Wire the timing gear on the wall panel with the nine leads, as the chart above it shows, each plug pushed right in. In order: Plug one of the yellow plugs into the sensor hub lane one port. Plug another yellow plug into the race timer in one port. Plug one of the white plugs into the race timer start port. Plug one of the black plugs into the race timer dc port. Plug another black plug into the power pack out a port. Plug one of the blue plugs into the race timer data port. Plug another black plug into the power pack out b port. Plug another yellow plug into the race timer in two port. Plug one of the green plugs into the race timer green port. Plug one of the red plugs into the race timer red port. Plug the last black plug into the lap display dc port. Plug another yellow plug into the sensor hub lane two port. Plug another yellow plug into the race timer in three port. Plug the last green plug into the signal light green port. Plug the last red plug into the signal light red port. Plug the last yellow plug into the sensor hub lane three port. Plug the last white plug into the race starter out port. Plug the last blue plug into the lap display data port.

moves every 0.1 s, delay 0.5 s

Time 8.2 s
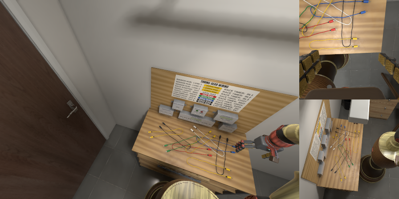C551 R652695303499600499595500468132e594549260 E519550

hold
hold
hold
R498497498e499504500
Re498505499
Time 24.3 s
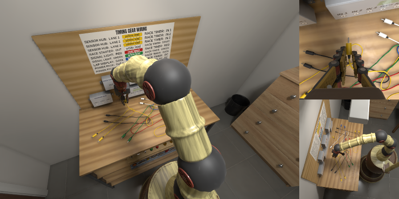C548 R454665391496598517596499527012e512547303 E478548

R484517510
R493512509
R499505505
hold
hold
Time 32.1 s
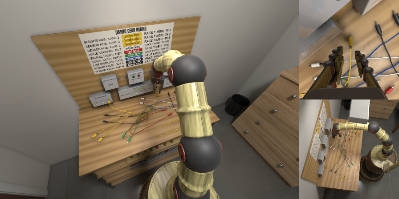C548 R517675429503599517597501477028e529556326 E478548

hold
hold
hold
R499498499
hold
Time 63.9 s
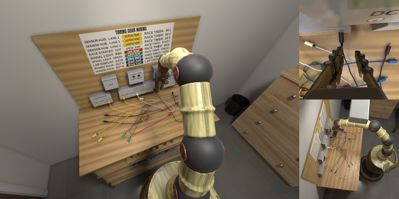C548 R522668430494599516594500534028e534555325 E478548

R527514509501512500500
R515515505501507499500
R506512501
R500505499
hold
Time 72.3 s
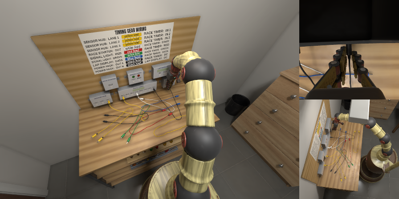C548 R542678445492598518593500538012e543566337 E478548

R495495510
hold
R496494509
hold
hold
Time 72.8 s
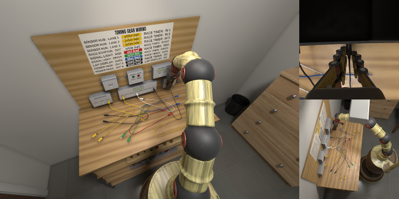C548 R542678447492598519592501539012e543566338 E478548

hold
R498495503
R499497501502500501516
R499497500
hold
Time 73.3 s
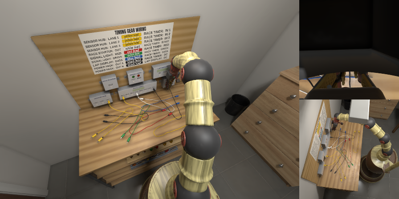C548 R541678448492598519592500539012e543567339 E478548

R498497500501500500500
hold
hold
R501498498
hold
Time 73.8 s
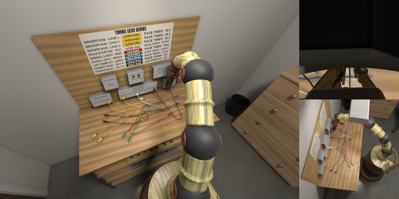C548 R542678447491598519592501539012e543566338 E478548

hold
hold
hold
hold
R500498498
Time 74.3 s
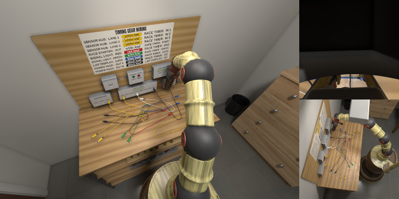C548 R542678448491598520592500539028e543566338 E478548

hold
R500498498
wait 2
R501492495
R502486490
R504479481500499500500
R503477471499497499500
R499481459496489498500
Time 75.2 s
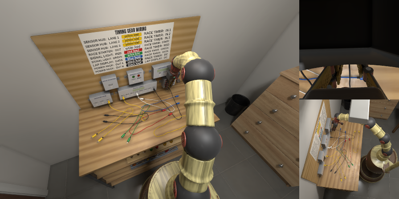C548 R542678447491598520592500539028e543566338 E478548

R494489451493481496494
R489500451492475495500
R486509454492473494500
R487517463492475493500
R489520473494479494500
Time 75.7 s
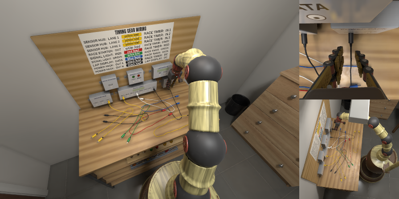C548 R543670438491598519591500542028e544560330 E478548

R493520485496487496500
R497516493
R499508497
hold
hold
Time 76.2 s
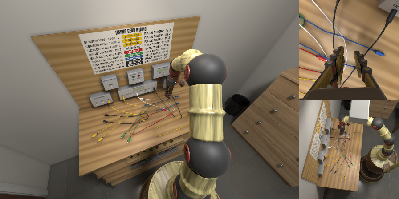C548 R538674416497600504564499576022e541553322 E478548

hold
R499493500500498500506
R496488500500496500500
R486486502500493500500
R475489505500489500500
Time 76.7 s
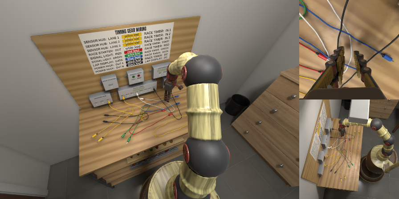C548 R537680413499600501558500581022e539555323 E478548

R464493508500486499500
R456496509500484499494
R453498508500484500500
R454500507500485501500
R461505504500487501500
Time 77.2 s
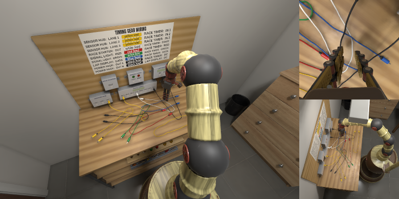C548 R533676414499600501552500585028e538554322 E478548

R470508504500489501500
R483510504
R492508506501498501500
hold
R500500501
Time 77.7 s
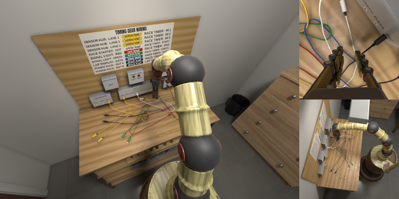C548 R511675419500600500526500596028e529557326 E478548

R501498499500500500500
hold
hold
hold
hold
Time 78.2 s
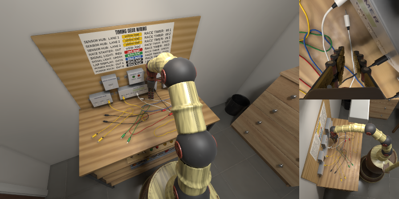C548 R504680421499600500519500598022e525561330 E478548

hold
R501499500
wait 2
R501498499
hold
R501502500500500500491
R503508501500501500500
R504515502
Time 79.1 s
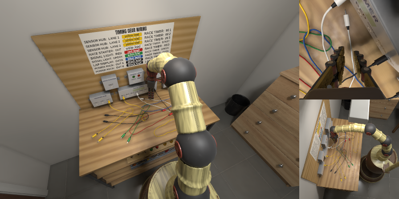C548 R504680421499600500519500598022e525561330 E478548

R504518503
R503517502
R502514500
R501510499
R500505499
R500501499
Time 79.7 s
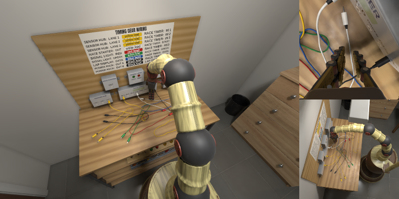C548 R505685422499600499519501598017e525563332 E478548

hold
hold
R500499499500500500486
hold
hold
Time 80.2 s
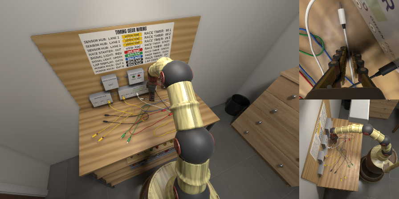C548 R505691422499600500519500598013e525566335 E478548

hold
hold
R501498499
hold
hold
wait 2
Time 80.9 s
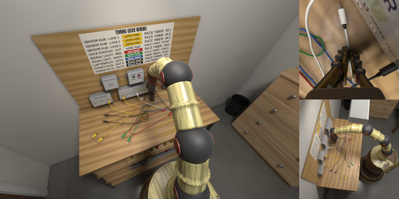C548 R505692422499600500519500598003e524566335 E478548

R500491499
R501483498
R501472495
R503465492
R506455489500501500500
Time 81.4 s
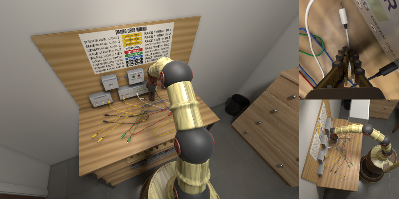C548 R506692422499600500519500598003e525566335 E478548

R511451486500504500500
R519455485500515500500
R526464484499526500500
R529474486499532500500
R530481488499535500500
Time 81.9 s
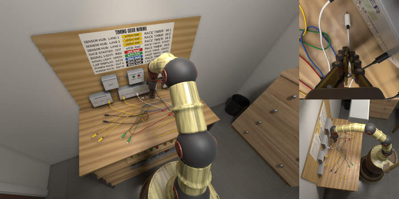C548 R506679420499600500519500598003e526561330 E478548

R530486489499537499500
R530489489499538499500
R530492490499537500500
R529494490500537500500
R530496491500537500500
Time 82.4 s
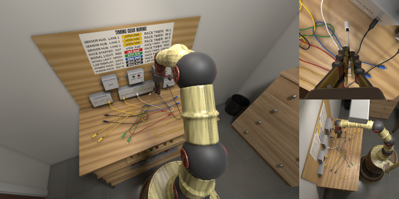C548 R518660413499600501555500583003e531550317 E478548

R530496491500537500500
R530497491500537500500
R530499491500537499500
R530500492499537499500
R530500493500537500500
